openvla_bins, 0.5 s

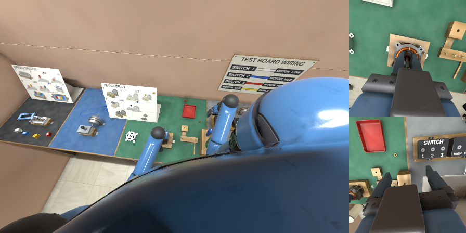R 280 -9 797, 0 29 96, 100 2 -1, 94. L -88 135 832, -1 20 98, 99 12 -2, 22. Base. Camera 1740, 0 -49 -87

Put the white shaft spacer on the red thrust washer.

128 128 128 128 128 128 255 126 132 100 128 128 128 58 128 128 128
